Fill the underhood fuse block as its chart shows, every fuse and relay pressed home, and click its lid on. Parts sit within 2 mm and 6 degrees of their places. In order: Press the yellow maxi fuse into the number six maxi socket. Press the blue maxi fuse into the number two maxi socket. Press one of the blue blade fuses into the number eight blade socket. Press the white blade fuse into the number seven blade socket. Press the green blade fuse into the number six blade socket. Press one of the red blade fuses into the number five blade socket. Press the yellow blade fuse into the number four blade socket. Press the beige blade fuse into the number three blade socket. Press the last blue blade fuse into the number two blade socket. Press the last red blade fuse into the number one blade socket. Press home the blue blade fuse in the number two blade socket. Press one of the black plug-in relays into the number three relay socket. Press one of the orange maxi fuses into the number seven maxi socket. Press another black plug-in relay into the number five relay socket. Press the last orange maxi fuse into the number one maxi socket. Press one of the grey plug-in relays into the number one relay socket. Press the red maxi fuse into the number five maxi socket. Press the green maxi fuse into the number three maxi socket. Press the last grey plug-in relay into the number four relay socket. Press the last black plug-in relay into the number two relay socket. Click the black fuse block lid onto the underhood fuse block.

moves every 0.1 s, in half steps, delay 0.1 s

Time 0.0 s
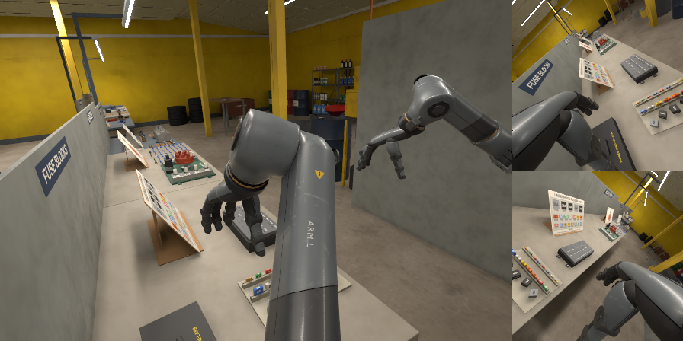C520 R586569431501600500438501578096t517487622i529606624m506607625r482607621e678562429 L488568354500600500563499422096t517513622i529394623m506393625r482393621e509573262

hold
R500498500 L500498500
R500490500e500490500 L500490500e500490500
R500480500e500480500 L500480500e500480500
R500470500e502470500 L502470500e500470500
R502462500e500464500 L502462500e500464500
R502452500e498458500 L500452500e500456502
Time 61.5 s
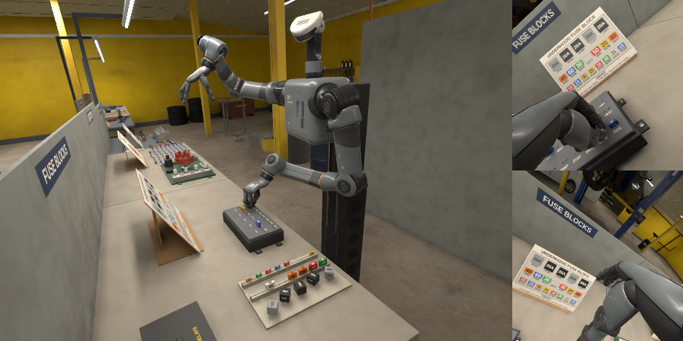C520 R436519539501600501404501471096t517487622i529606623m506607625r482607621e471512623 L485637521490599496588510546000t515459623i524445625m506444624r486457556e580595475

Lm500499500
L500498500t500501500i500498500m500498500
L500492500t500501499m500498499
L500484500t500502499i500497499m500497499
L502476496t500506500i500496500m500495500r500502504
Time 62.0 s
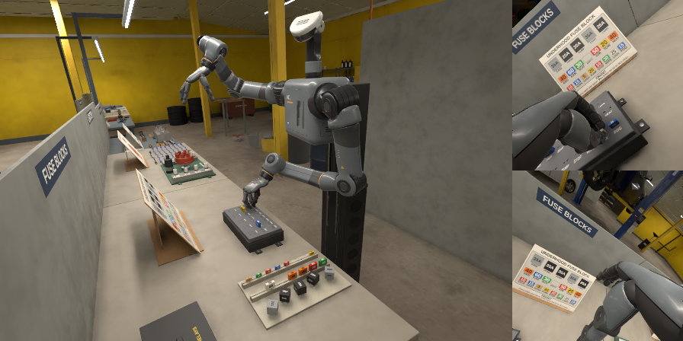C520 R435519539501600501404501471096t517487622i529606623m506607625r482607621e471512623 L485636521491600496588510546004t516462623i524442625m506442625r486457556e580596476

L503472490t501506501i500496500m500497501r500501505
L503470473498490500500i500498500r500501505
L502472451498478500500r500501505
L505480423500464500500r500501505e511496495
L507488401500456500500r500501504e510496483
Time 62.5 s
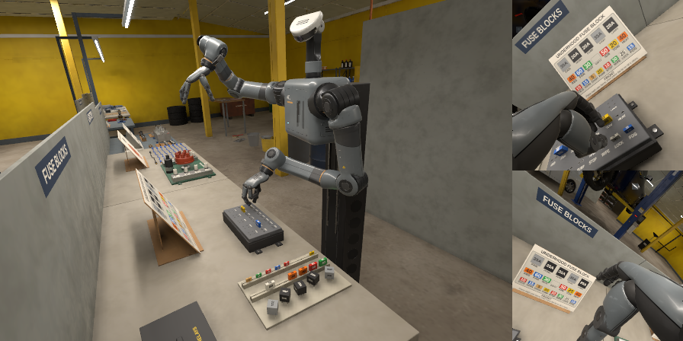C520 R435519539501600501404501471096t517487622i529606623m506607625r482607621e471512623 L486630516491599495586510551013t516468624i525438625m506438625r487458562e582595476

L507494386500452500500e513496486
L508498380500450500500e514498496
L508500378500448500500e507498493
L508500378498448500500e497500488
L506498379498448500500e491500493
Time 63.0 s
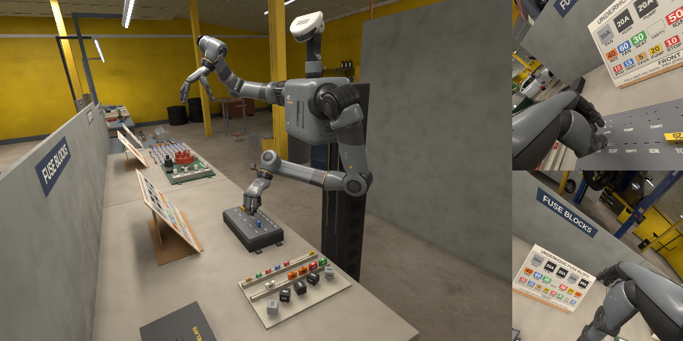C520 R435519539501600501404501471096t517487622i529606623m506607625r482607621e471512623 L488627488494600493557509581013t517468624i525438625m506438625r487459566e586594473

L506500379500448500500e486502502
L506500379500448500500e478504504
L508500378498448498500e470506501
L508498378498448498500e461506496
L506502379500448500500e455506493
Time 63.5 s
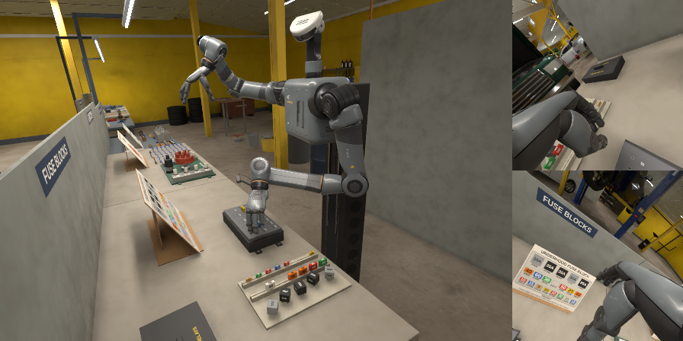C520 R435519539501600501404501471096t517487622i529606623m506607625r482607621e471512623 L491627452499600490508510599013t517468624i525438625m506438625r487459566e581595472

L506508380500448500500e450506488
L505516389498452500500
L504532415498458500500
L504546445500466500500
L501548474500478500500
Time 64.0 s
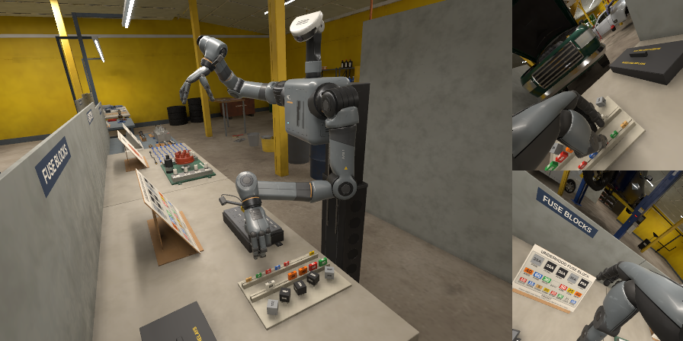C520 R435519539501600501404501471096t517487622i529606623m506607625r482607621e471512623 L493631423504600491464510593013t517468624i525438625m506438625r487459566e569596470

L499540492498488500500
L500522500
L500506502
L500500500500500500500
L500500500
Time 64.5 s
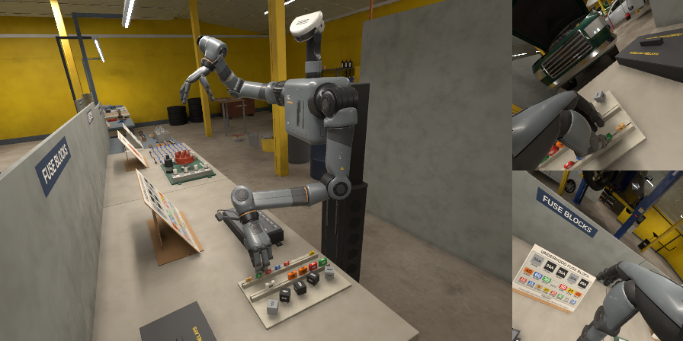C520 R435519539501600501404501471096t517487622i529606623m506607625r482607621e471512623 L493639419505599491454510588013t517468624i525438625m506438625r487459566e565596470

L500502500t500501500i500499500m500499500
L502514500
L502524498
L502526498i500499500
L500520498
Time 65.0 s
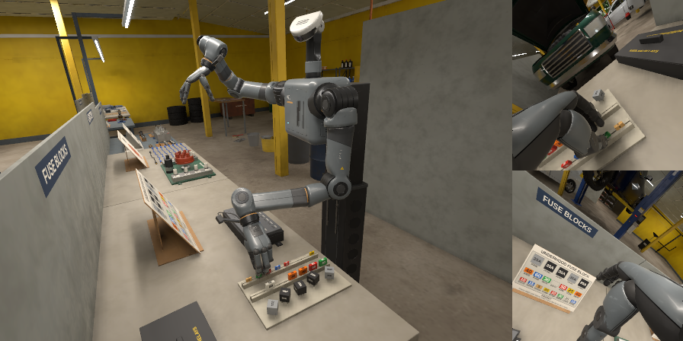C520 R435519539501600501404501471096t517487622i529606623m506607625r482607621e471512623 L493642419505599491454510588015t516469624i525437625m506437625r487459566e565596470

L500512500
hold
hold
hold
L502502500t500495500i499505500m500506500
hold
